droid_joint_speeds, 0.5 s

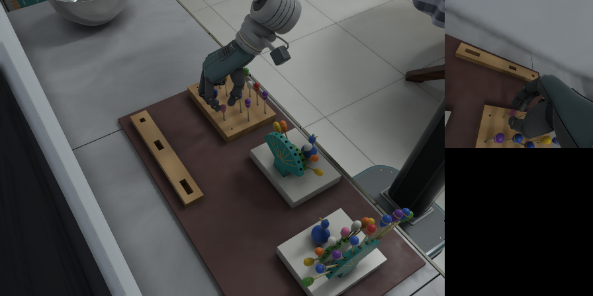R joints 106 53 -118 108 57 -64 87, 583 -218 964, 0 4 -100, 94 -34 -1, 16, tips 15 31 125, 24 62 125, 6 62 125, -10 40 66, -21 39 59. Torso joints 701. Base. Camera 905 301 1585, -32 -52 -79, -85 53 0

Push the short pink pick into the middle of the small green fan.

[0.01, -0.02, -0.06, 0.00, -0.02, 0.04, 0.05, 1.00, 0.001, 0.010, 0.001, -0.002, -0.006, 0.000, 0.002, -0.020, 0.000, 0.000, 0.000, 0.000, 0.000, 0.000, 0.000, 0.000, 0.000, 0.000, 0.000]
